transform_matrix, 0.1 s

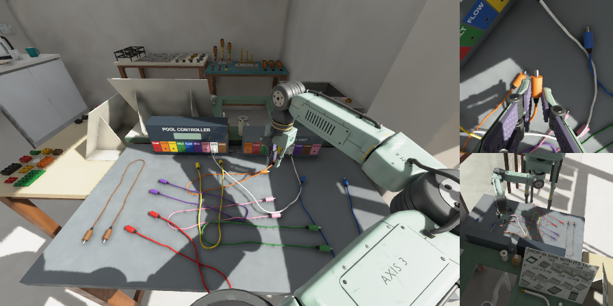R 721 -149 89, 2 -2 -100, -71 -70 -1, 13. Base. Camera 242 2 516, 77 2 -63, 2 -100 0
matrix: 0.702 -0.712 0.025 0.721 -0.712 -0.702 -0.015 -0.149 0.028 -0.007 -1.000 0.089; gripper: 0.013
base: 0.000 0.000 0.000

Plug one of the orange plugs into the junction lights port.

matrix: 0.899 -0.436 0.028 0.742 -0.436 -0.900 -0.011 -0.171 0.030 -0.002 -1.000 0.090; gripper: 0.000
base: 0.000 0.000 -0.001
